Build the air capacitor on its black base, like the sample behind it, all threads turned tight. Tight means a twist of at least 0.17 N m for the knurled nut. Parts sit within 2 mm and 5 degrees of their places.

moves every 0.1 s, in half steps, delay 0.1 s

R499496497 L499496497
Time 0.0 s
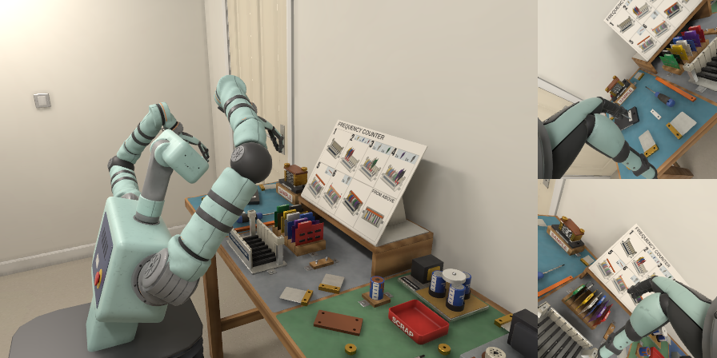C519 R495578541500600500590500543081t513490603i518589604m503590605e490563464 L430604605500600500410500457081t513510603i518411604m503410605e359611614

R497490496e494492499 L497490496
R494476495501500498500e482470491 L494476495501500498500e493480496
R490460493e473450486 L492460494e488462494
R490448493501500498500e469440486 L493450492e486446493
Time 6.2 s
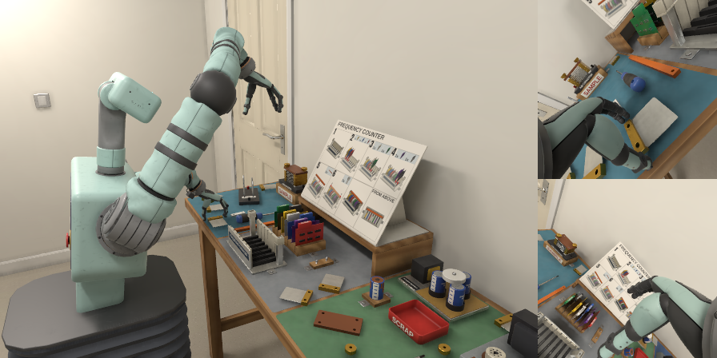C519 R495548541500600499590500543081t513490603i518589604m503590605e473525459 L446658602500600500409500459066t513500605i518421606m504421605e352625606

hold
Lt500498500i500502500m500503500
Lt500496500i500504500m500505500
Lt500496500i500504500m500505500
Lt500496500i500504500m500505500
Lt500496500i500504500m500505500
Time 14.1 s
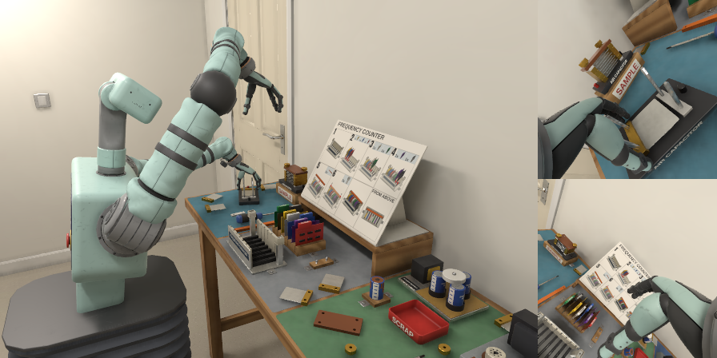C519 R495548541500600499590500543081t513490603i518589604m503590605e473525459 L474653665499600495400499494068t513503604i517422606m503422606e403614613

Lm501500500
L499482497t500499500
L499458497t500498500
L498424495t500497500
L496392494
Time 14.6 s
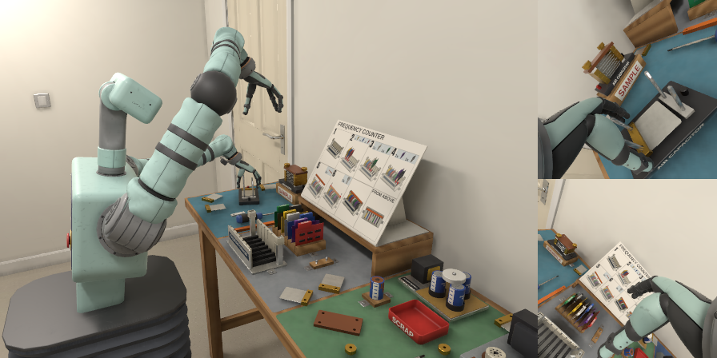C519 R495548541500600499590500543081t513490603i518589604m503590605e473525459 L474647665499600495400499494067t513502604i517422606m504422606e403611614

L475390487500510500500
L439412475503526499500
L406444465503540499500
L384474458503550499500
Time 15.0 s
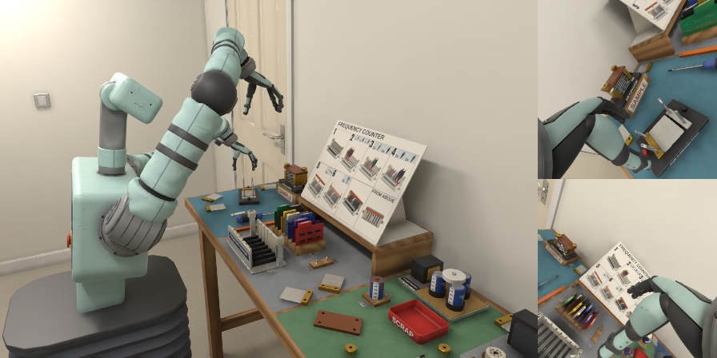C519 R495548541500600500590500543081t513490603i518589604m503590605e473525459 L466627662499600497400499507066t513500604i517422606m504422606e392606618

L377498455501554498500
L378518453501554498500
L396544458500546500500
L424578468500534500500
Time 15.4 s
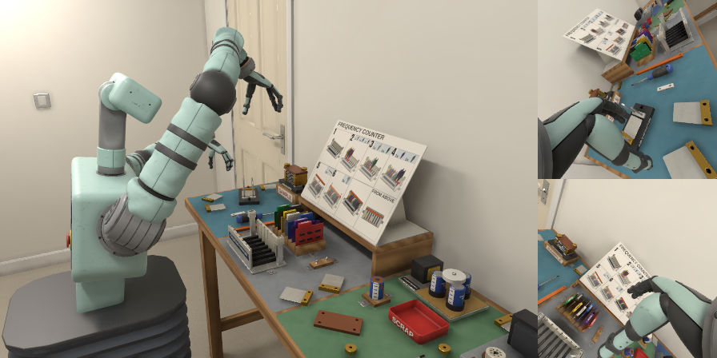C519 R495548541500600499590500543081t513490603i518589604m503590605e473525459 L440628653500600501410500544066t513500604i517422606m504422606e371610616

L454588481497520501500
L478572491497510501500e497548483
L492544494
L498518495
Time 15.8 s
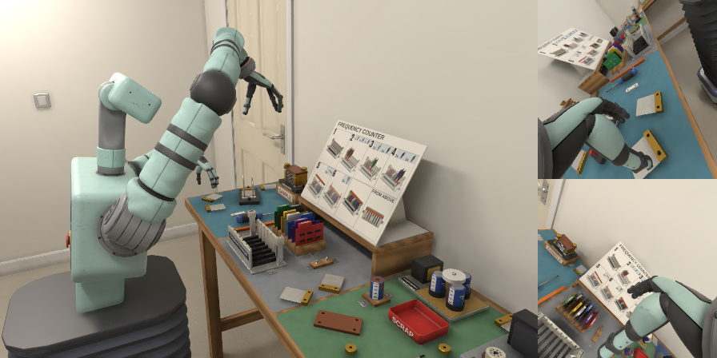C519 R495548541500600499590500543081t513490603i518589604m503590605e473525459 L432645650501600500417501556066t513500604i517422606m504422606e367620613

hold
hold
hold
L498510499
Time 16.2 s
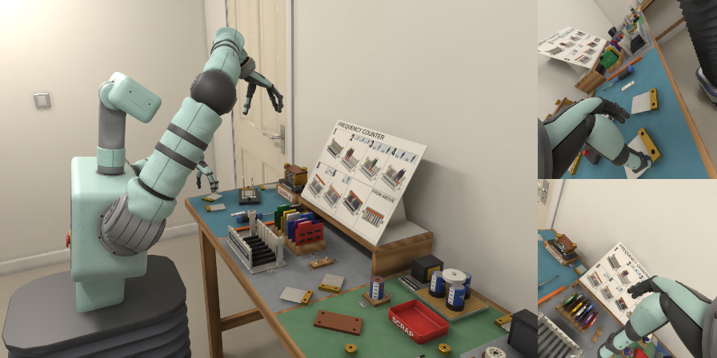C519 R495548541500600499590500543081t513490603i518589604m503590605e473525459 L431646649500600500417500556066t513500604i517422606m504422606e367620613

L498524499502500501500
L499532497
L499536497
L499534497500498500500
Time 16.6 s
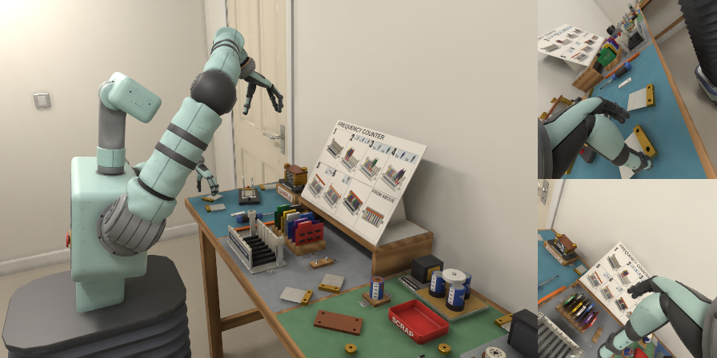C519 R495548541500600499590500543081t513490603i518589604m503590605e473525459 L431653650500600500417500556066t513500604i517422606m504422606e368624611

L499524497
L499512497
hold
hold
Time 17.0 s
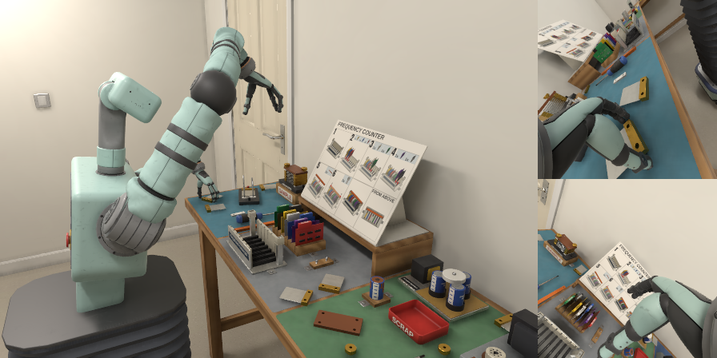C519 R495548541500600499590500543081t513490603i518589604m503590605e473525459 L432658650500600500416500555066t513500604i517422606m504422606e368626610

hold
Lt500495500i500503500m500505500
hold
Lt500495500
Lt499495500i500503500m500505500
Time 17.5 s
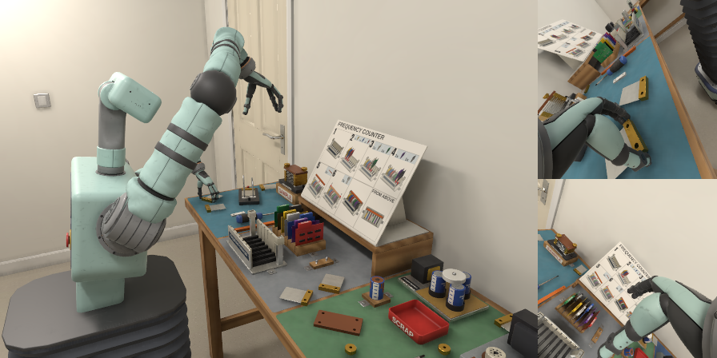C519 R495548541500600499590500543081t513490603i518589604m503590605e473525459 L432658650500600500416500555056t513495605i517425606m504427606e368626610

Lt499495500i500503500m500505500
Lt500495500i500503500m500505500
Lt500501500i500503500m500500499
Li500503500
Lt500499500i500498500m500501500
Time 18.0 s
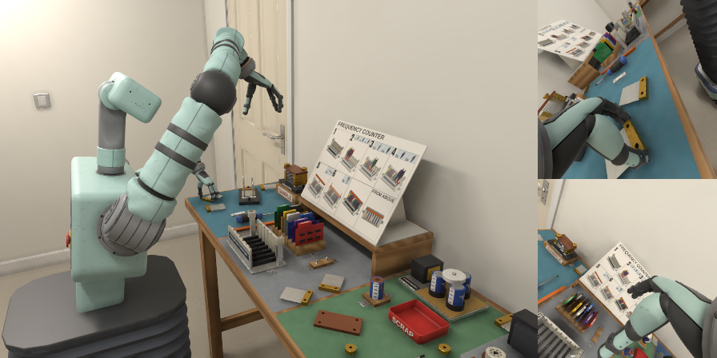C519 R495548541500600499590500543081t513490603i518589604m503590605e473525459 L432658650500600500416500555055t513495604i517428606m504428605e368626610

Lt500491500i500502500m500503500
Lt501483499i500507500m500506500
Lt501479498i500512499m500508499
hold
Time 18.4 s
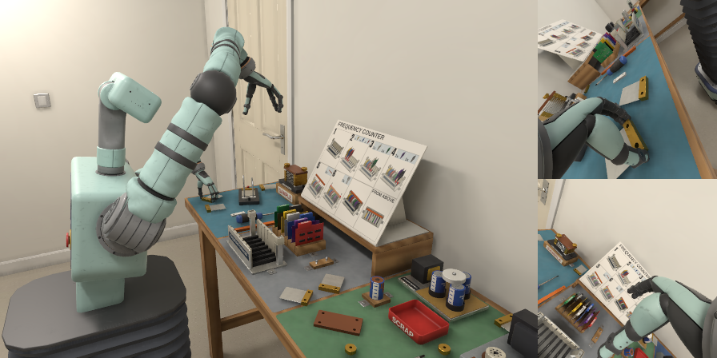C519 R495548541500600499590500543081t513490603i518589604m503590605e473525459 L431658650500600500416500555051t513492605i517428606m504428605e368626610

Li500513499m500509499
Lt501480497i500512499
hold
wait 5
L499470497
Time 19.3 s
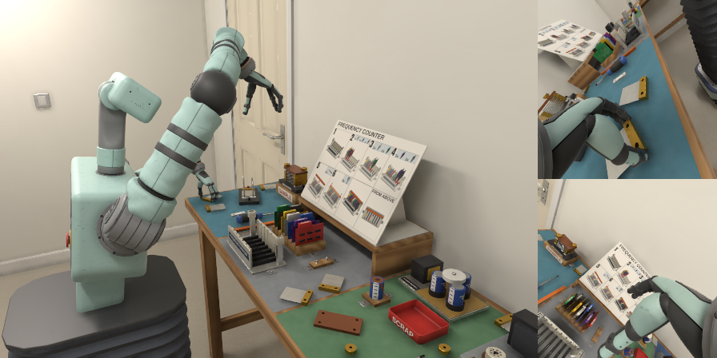C519 R495548541500600499590500543081t513490603i518589604m503590605e473525459 L432658650500600500416500555051t513492605i518429606m504428605e368626610

L503442499502498501500
L518412496502492501500
L538394492500484500500
L567404487500472500500e534464517
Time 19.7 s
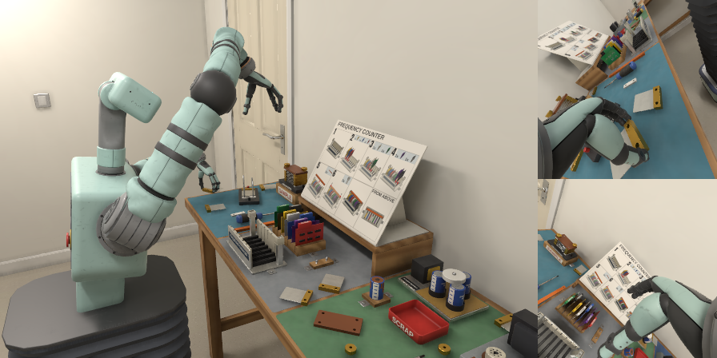C519 R495548541500600499590500543081t513490603i518589604m503590605e473525459 L436641650499600501413499550050t513492605i518429606m504429606e368617614

L595428486501460498500
L614448484501452498500
L618462484501448498500
L616474483503448499500
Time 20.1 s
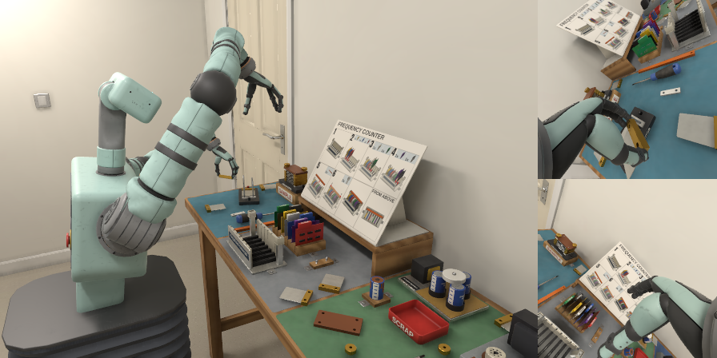C519 R495548541500600499590500543081t513490603i518589604m503590605e473525459 L459630647498600500402498517049t513491604i518428605m504431605e381612617

L610486482504452497500e579504495
L572510487502468496500
L531530491502486496500
L506524496501496498500
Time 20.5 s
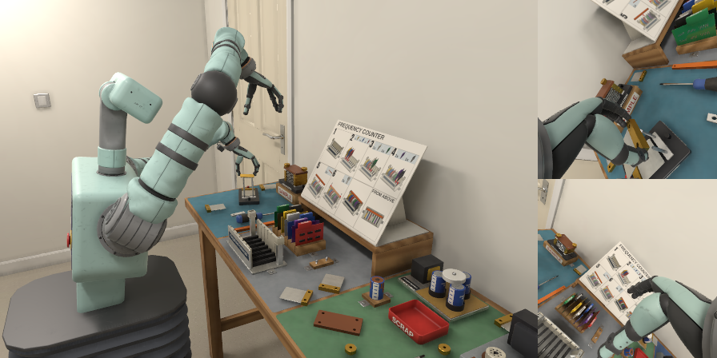C519 R495548541500600499590500543081t513490603i518589604m503590605e473525459 L475632645499600501400499493049t513491604i518428605m504431605e391614616

L499506497
hold
hold
hold
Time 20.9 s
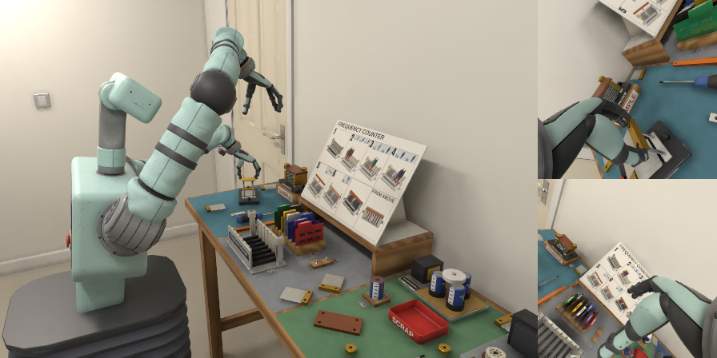C519 R495548541500600499590500543081t513490603i518589604m503590605e473525459 L476633645499600501400499493049t513491604i518428605m504431605e392615615

hold
L492474498503502499500
L478458500504508500500
L441480501509522500500
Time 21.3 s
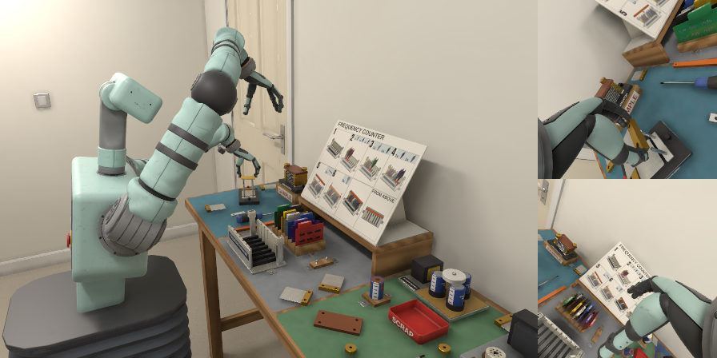C519 R495548541500600499590500543081t513490603i518589604m503590605e473525459 L474629645499600503400499495049t513491604i518428605m504431605e390613616

L405516505514534498500
L390538509517540498500e411536486
L386548507517542498500e415544477
L389554506517542498500e421544471
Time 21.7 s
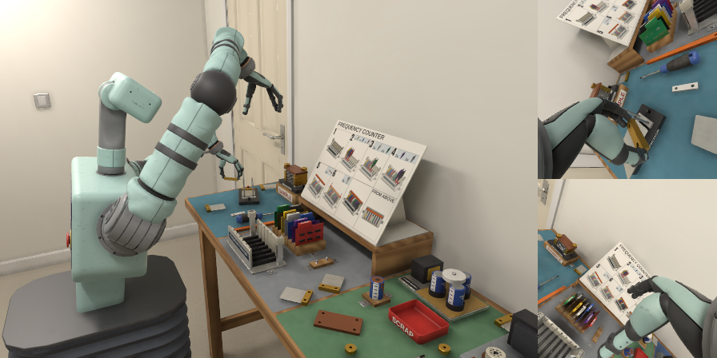C519 R495548541500600499590500543081t513490603i518589604m503590605e473524459 L452636647504599515403501523049t513491604i518428605m504431605e371619613

L398554506515540497500e431544467
L421548505513530497500
L449546503508518497500
L470542501504510500500
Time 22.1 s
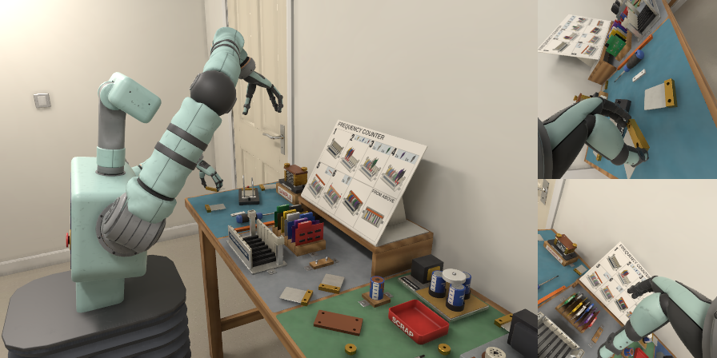C519 R495548541500600499590500543081t513490603i518589604m503590605e473525459 L435648649512597522411501545049t513491604i518428605m504431605e359628607

L482538500502506501500
L490534497
L495530497
L497516496
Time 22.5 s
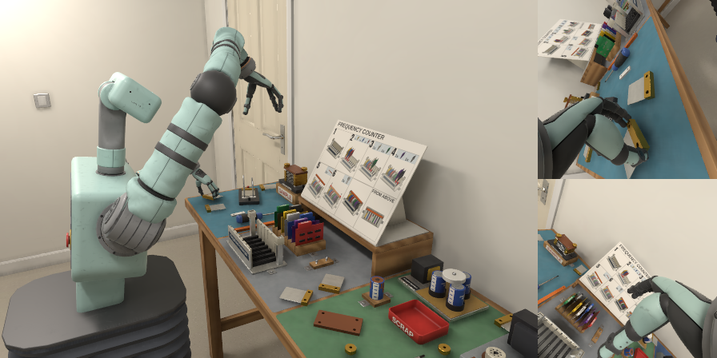C519 R495548541500600499590500543081t513490603i518589604m503590605e473525459 L433656649512597522412500547049t513491604i518428605m504431605e358632604

L499502497
hold
hold
Lt501486499i499510500m501505499
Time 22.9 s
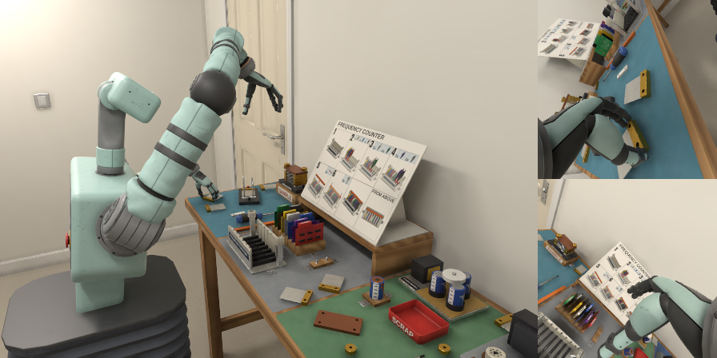C519 R495548541500600499590500543081t513490603i518589604m503590605e473525459 L433656649512597522412500547049t513491604i518428605m504431605e359633604

Lt500495500i500503500m500502500
Lt500501500i500499500m500499500
Lt500501500i500499500m500498500
Lt500501500i500498500m500497500
Lt500502500i500498500m500496500
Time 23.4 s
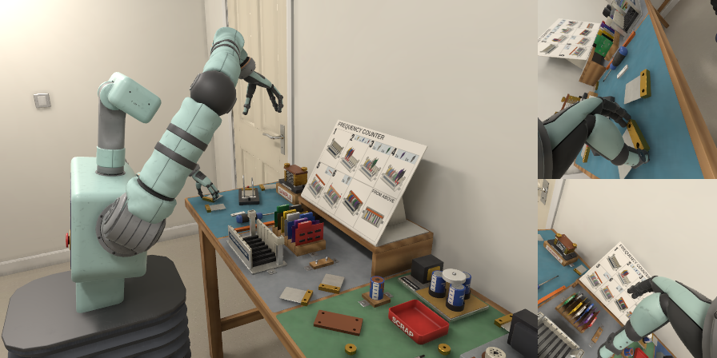C519 R495548541500600499590500543081t513490603i518589604m503590605e473525459 L433657649512597522412500547053t513493605i518426605m504430605e359633604

Lt500506500i500494500m500492501
Lt500508500i500494500m500491500
Lt500506500i500497500m500494500
Lt500502500m500498500
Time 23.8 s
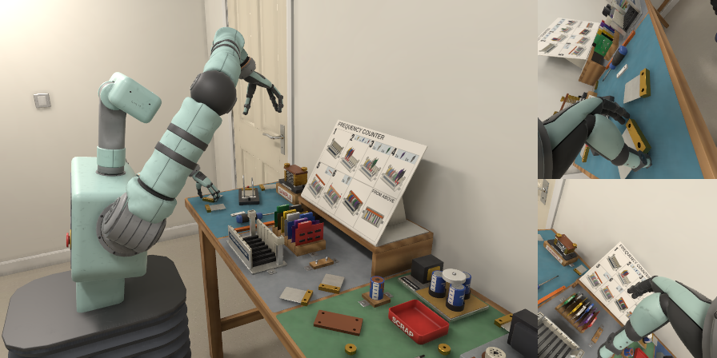C519 R495548541500600499590500543081t513490603i518589604m503590605e473525459 L433657649512597522412500547067t513500605i518421606m504421605e359633604

hold
hold
L499492497
L499478497
L499462497497502501500
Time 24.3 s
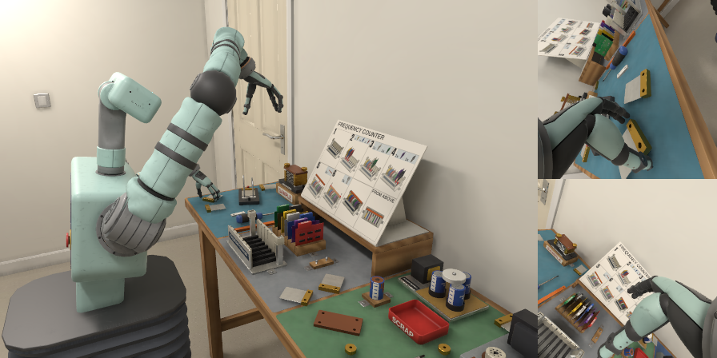C519 R495548541500600499590500543081t513490603i518589604m503590605e473525459 L433655649512597522412500547066t513500605i518421606m504421606e358632604

L498456499484508510500
L495458502470512518500
L495470502471512517500
L496484503478508511500
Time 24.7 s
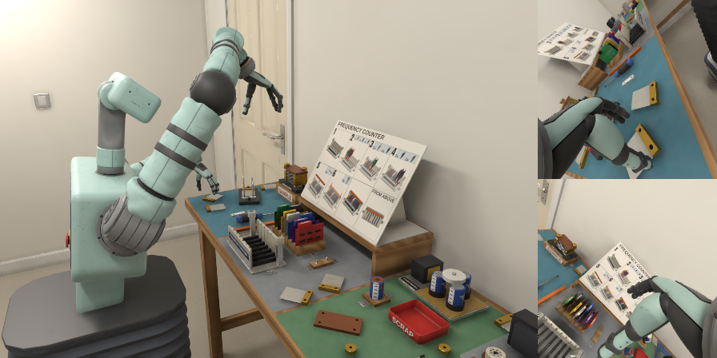C519 R495548541500600499590500543081t513490603i518589604m503590605e473525459 L432648649503600505416500554066t513500605i518421606m504421606e363620612

L498492499487504507500
L497494496
hold
hold
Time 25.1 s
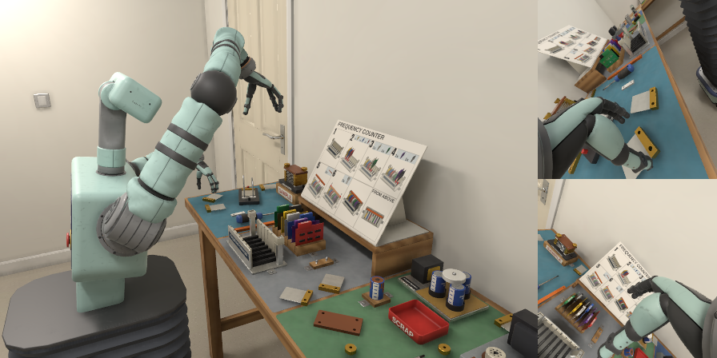C519 R495548541500600499590500543081t513490603i518589604m503590605e473525459 L431647650500600499417500555066t513500605i518421606m504421606e365617613

L502506496502494501500
L504518497502488501500
L504530497501486498500
L505536496501488498500
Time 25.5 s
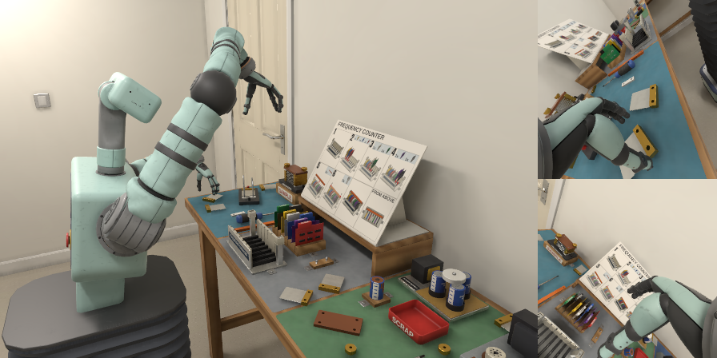C519 R495548541500600499590500543081t513490603i518589604m503590605e473525459 L432652650500600500413500549066t513500605i518421606m504421606e364620612

L502532496
L500526496502498501500e509524491
L500514496
hold
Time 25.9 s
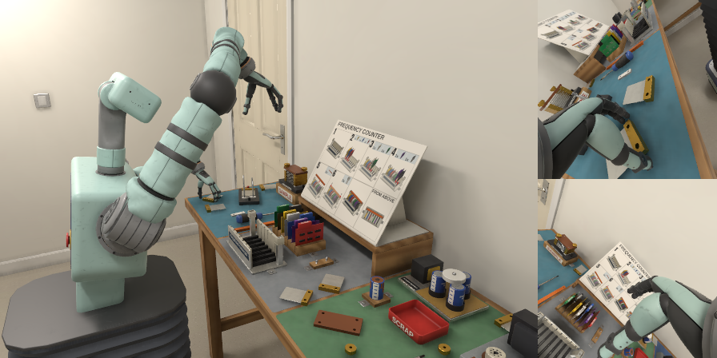C519 R495548541500600499590500543081t513490603i518589604m503590605e473525459 L433658649500600501411499546066t513500605i518421606m504421606e365625610

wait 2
Lt500496500i500504500m500505500
hold
Lt500496500i500504500
Lt500496500i500504500m500505500
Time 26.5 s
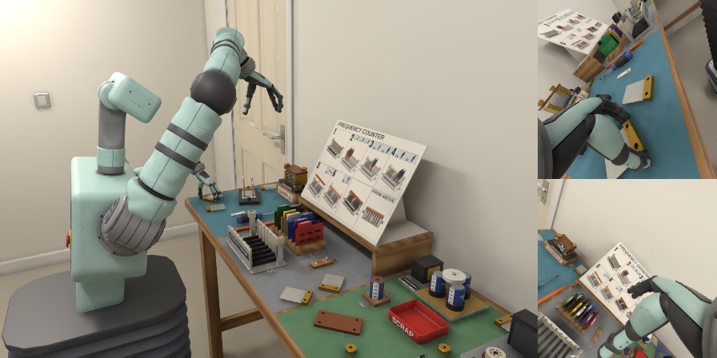C519 R495548541500600499590500543081t513490603i518589604m503590605e473525459 L433658649500600501411499546059t513497605i518425606m504426606e365625610

Lt500496500i500504500m500505500
Lt500496500i500504500m500505500
Lt500501500i500504500m500499500
Lt499500500i500499500m500501500
Lt500492500i500504500m500503499
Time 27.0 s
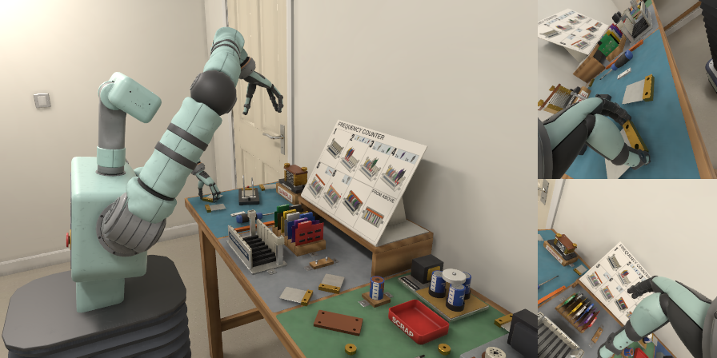C519 R495548541500600499590500543081t513490603i518589604m503590605e473525459 L433658649500600501411499546054t513496605i518429606m504428606e365625610

Lt501483499i500508500m500506499
Lt501479498i500512499m500507499
Lm500507499
Lt501480498i499513499m500509499
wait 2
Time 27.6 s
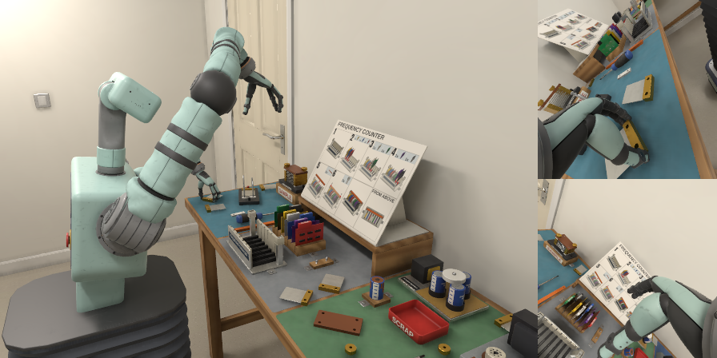C519 R495548541500600499590500543081t513490603i518589604m503590605e473525459 L433658649500600501411499546051t513493605i518430606m503430605e365625610

L499470497
L501442498500498500500
L516412495500492500500
L538394492500486500500
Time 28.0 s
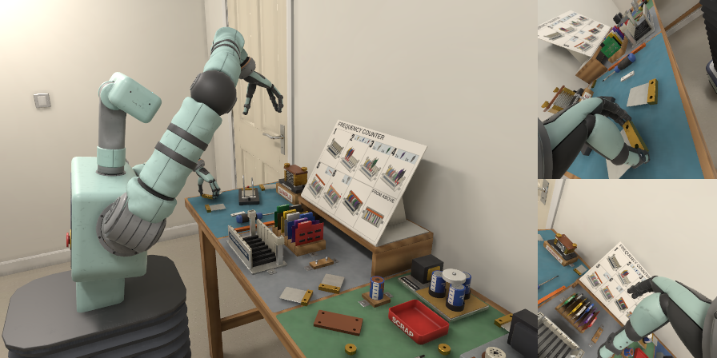C519 R495548541500600499590500543081t513490603i518589604m503590605e473525459 L433650649499600501411499545051t513493605i517430606m503430606e364619612

L568402490500476500500
L595422486501466498500
L611444485501458498500e570484513
L618460484501456498500e583492509
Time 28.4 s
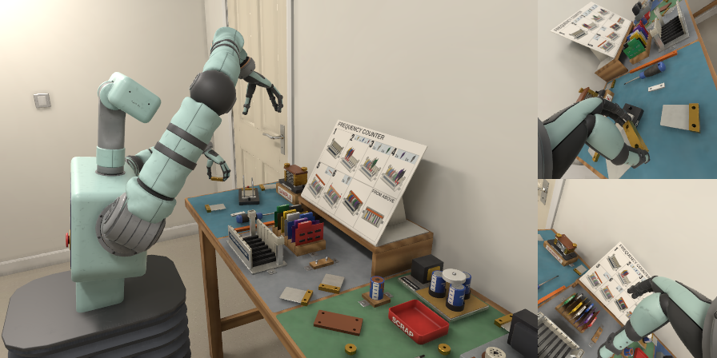C519 R495548541500600499590500543081t513490603i518589604m503590605e473525459 L450632647499600501403499525051t513493605i517430606m503430606e375610617

L618476484501456498500e586498504
L607492485501460498500
L569516488501474498500
L529532492503488499500
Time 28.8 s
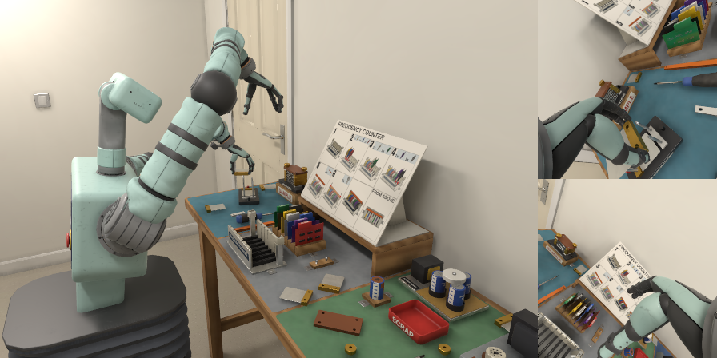C519 R495548541500600499590500543081t513490603i518589604m503590605e473525459 L474629645498600500400498495051t513493605i517430606m503430606e390610617

L505524496
L499506497501500498500
hold
L500496496
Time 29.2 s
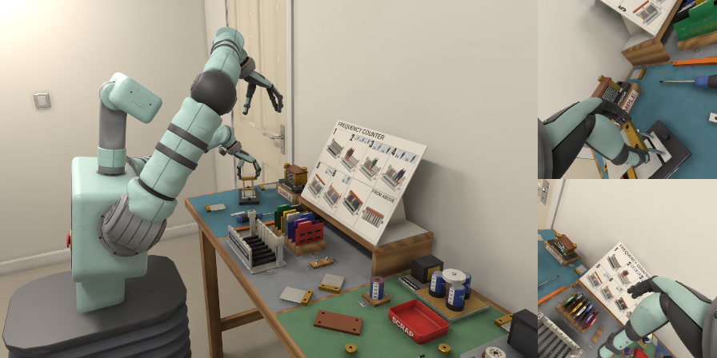C519 R495548541500600499590500543081t513490603i518589604m503590605e473525459 L476633645499600501400499492051t513493605i517430606m503430606e390612616

hold
L500498496501502498500
L500498496504502497500
L497500496
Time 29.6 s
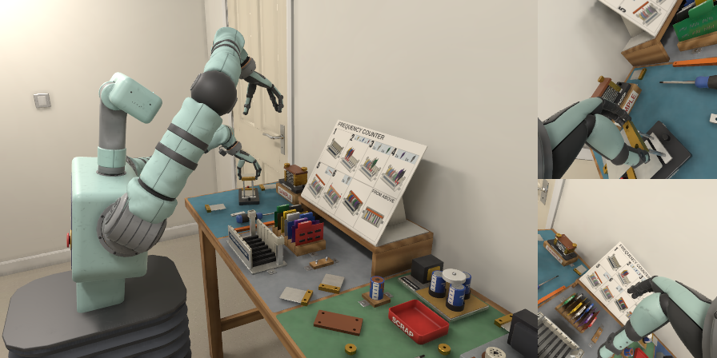C519 R495548541500600499590500543081t513490603i518589604m503590605e473525459 L476634645499600501400499493051t513493605i517430606m503430606e390613616

L497504496
L499506497
L499504497t500480497
hold
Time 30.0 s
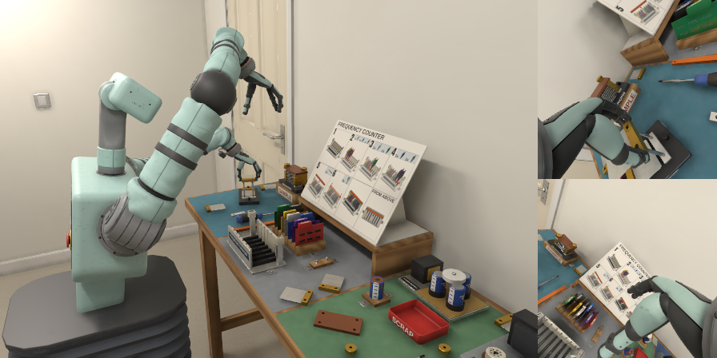C519 R495548541500600499590500543081t513490603i518589604m503590605e473525459 L476635645500600502400500493051t513493605i517430606m503430606e389614616

L500500496
hold
hold
L499494497
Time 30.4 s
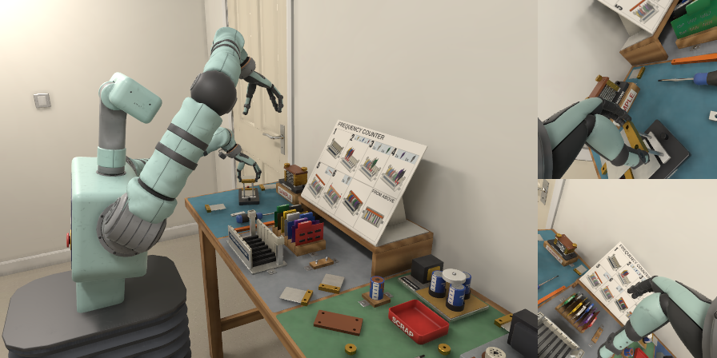C519 R495548541500600499590500543081t513490603i518589604m503590605e473525459 L476636644500600502400500493051t513494604i517430606m503430606e389614616

hold
L499498497
L499506497
L499510497
L499512497
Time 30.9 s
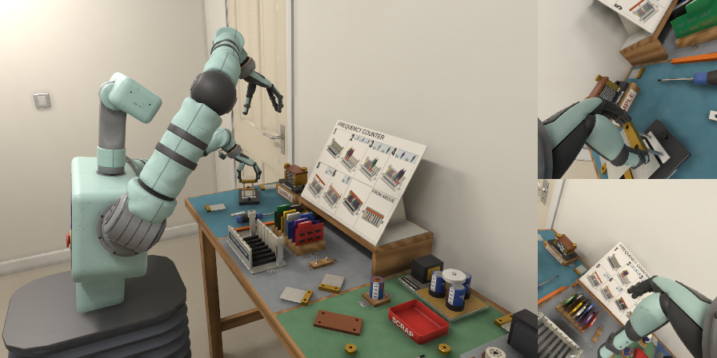C519 R495548541500600499590500543081t513490603i518589604m503590605e473525459 L476637644500600502400500493051t513494604i517430606m503430606e389615616

L499520497
L499534497
L499548497
L502550501t501476496i500508498m500509498
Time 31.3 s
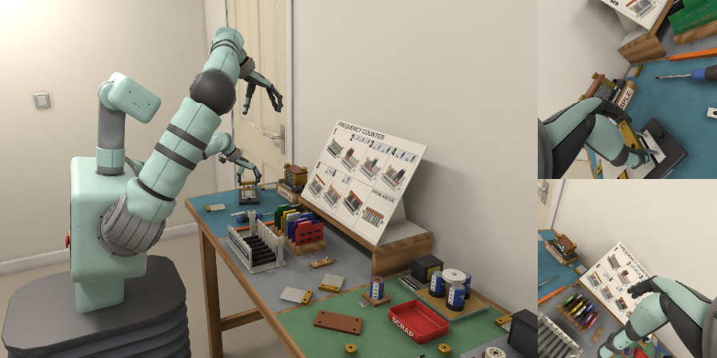C519 R495548541500600500590500543081t513490603i518589604m503590605e473525459 L476643644500600502400500493040t513489604i518438605m503435605e388619614

L502542501t501481497i500509498m500509499
L501530498m500510498
L501518498t497488498i500506499m501511498
L501514498499502502500t496490498m501512497
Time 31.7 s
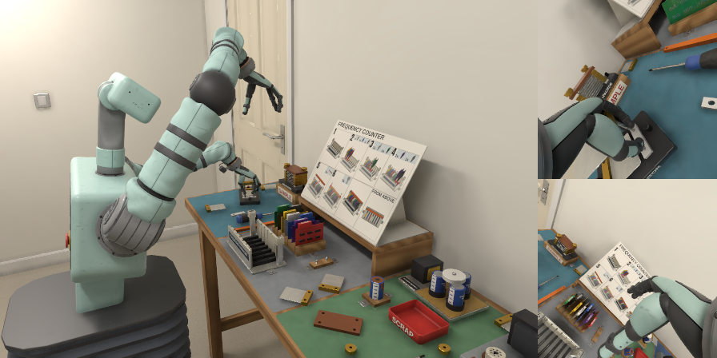C519 R495548541500600500590500543081t513490603i518589604m503590605e473525459 L476650644501600503400501493021t516476603i517448603m502437605e388622613

Lt495491498i500501500m502509498
Li500499500
hold
L498508499498500504500t497496499m501505499
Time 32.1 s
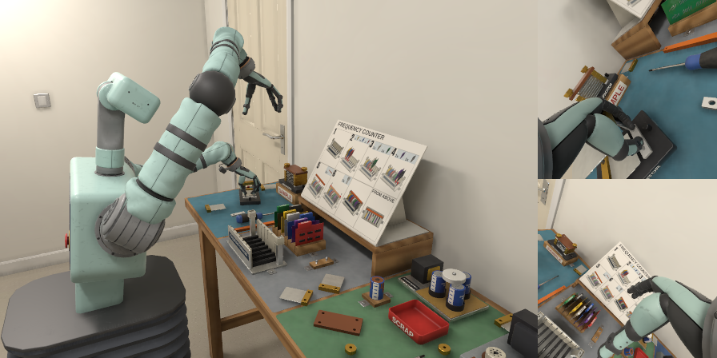C519 R495548541500600500590500543081t513490603i518589604m503590605e473525459 L476650644501600503400502494020t516476602i518449603m503437605e388622613

L498500499t500501500i500501500m500501500
L498498499i500500501m499500500
L498498499t500501500i500499500m500499500
Lt499501500i500497500m500498500
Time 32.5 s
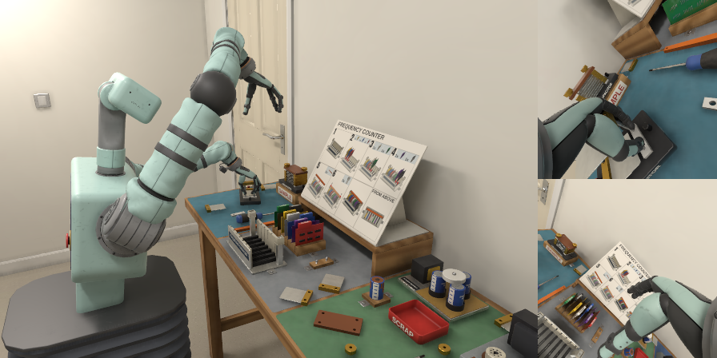C519 R495548541500600499590500543081t513490603i518589604m503590605e473525459 L476650644500600502400501493023t517478603i518449603m502436605e388621614

Lt499502500i500497500m500497500
Lt497511501i500484501m500491500
Lt495521502i500474502m501484500
Lt495529500i500473501m502477499
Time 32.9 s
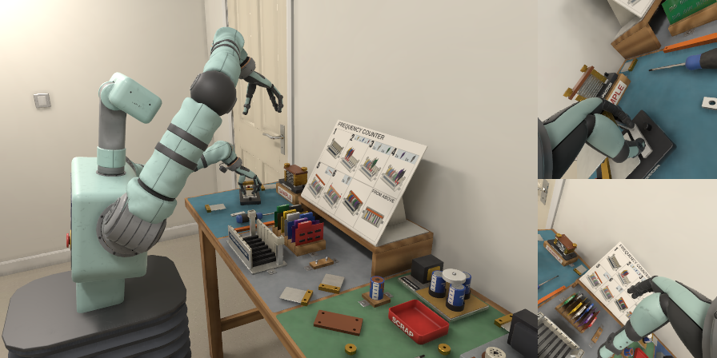C519 R495548541500600499590500543081t513490603i518589604m503590605e473525459 L476650644500600502400500494037t516484603i518440604m502430605e388621614

Lt497518500i500480500m501488500
Lt499507500i500492499m501498500
Lt500499500i500499500m500505500
Li500503500m500504500
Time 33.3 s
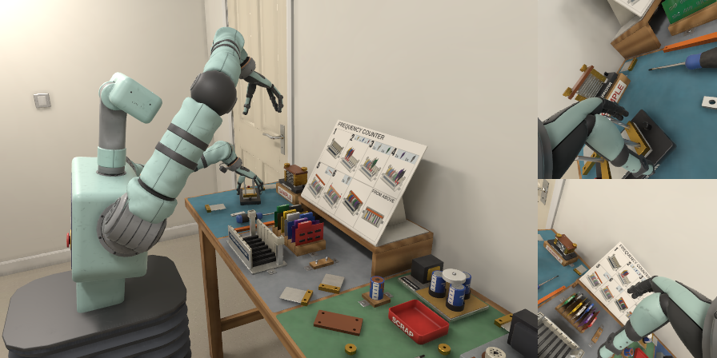C519 R495548541500600499590500543081t513490603i518589604m503590605e473525459 L476650644500600502400500494077t512505604i518416605m503415605e388621614

hold
R505506491502502501500t500505501i500495501m500495500 Lt500498500i500502500
R516524481502504501500t500510501i500490501m500489500 Lt500493501i500504501m500503501
R531546466500508500500t500510503i500493502m500495501 L500494496t500497500i500503500m500502500
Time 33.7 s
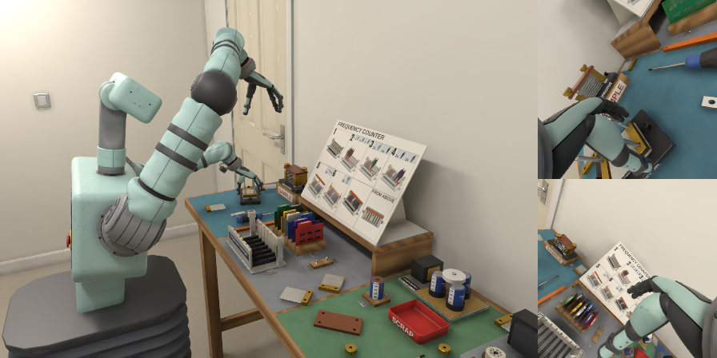C519 R496549540500600500591500542081t513492604i518586605m503587605e475525457 L476650645500600502400500494071t513503604i518419605m503418605e388621614

R547568452500512500500t500502500i500499500m500499500 Lt500495501i500504501
R556582443500514500500t500502500i500498500m500497500 L499484497t500501500i500501500m500502500
R557586442500514500500t500512501i500493501m500495500 L499460497i500499500m500501500
R557588442500514500500t500499500i500501500m500499500 L496430498
